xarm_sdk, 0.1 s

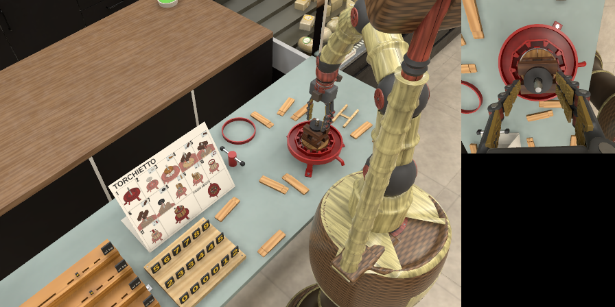R 476 -253 188, 0 6 -100, -100 -7 0, 67. Base. Camera -261 724 1415, 52 -38 -76, -64 -76 -5
arm.set_servo_cartesian([476.4, -253.1, 187.9, 180.0, 3.7, -85.9])
arm.set_gripper_position(435)
base.move(0.0, 0.0, 0.0)

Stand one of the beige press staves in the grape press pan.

arm.set_servo_cartesian([472.7, -270.9, 205.9, 180.1, 4.2, -85.9])
arm.set_gripper_position(312)
